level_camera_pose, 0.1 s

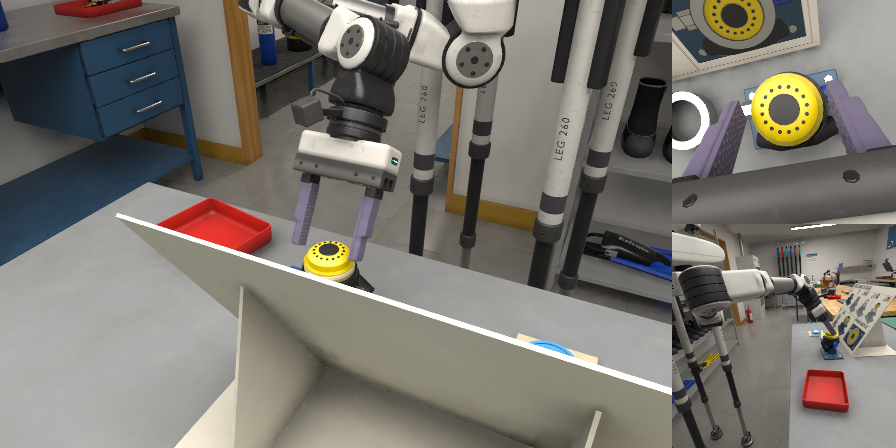R -18 346 510, -25 84 -48, -88 1 48, 64. Camera 462, -1 53 85, 100 3 0
R495586377475584452412501548064

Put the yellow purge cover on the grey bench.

R496588377475584452412501548064
